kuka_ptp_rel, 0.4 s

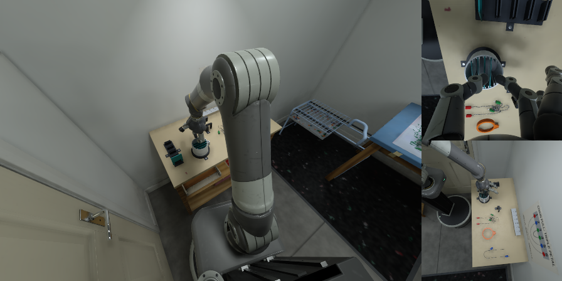R joints -6 21 2 112 -12 47 -22, 576 76 128, 11 4 -99, 95 30 11, 13, tips 0 -19 175, 30 114 166, 0 17 178, -30 114 166. Torso joints 773. Camera 14 137 777, 62 -16 -77, -25 -97 0

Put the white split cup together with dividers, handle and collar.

PTP_REL {A1 -8.00, A2 -3.44, A3 1.42, A4 3.05, A5 -1.88, A6 0.13, A7 10.75}
GRIP(15.8)
SET_index({index_x 0.0, index_y 5.6, index_z -4.9})
SET_middle({middle_x 0.0, middle_y 1.1, middle_z 0.0})
SET_ring({ring_x 0.0, ring_y 5.4, ring_z -4.0})
